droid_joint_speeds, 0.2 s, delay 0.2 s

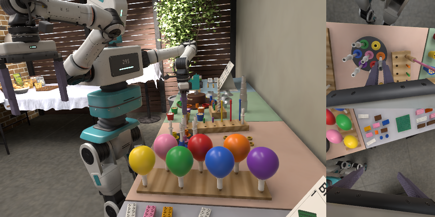R joints 123 -7 83 96 56 96 87, 310 -520 409, 0 0 -100, 0 -100 0, 128. L joints 103 51 -109 127 -89 78 -70, 352 194 171, 0 0 -100, -58 81 0, 15. Torso joints 386. Base. Camera 946 -825 550, -56 78 -29, 82 56 -8

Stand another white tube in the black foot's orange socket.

[0.00, 0.00, 0.00, 0.00, 0.00, 0.00, 0.00, 0.00, -0.01, 0.00, -0.01, 0.00, -0.01, -0.01, 0.00, 1.00, 0.000, 0.000, 0.000, 0.00]
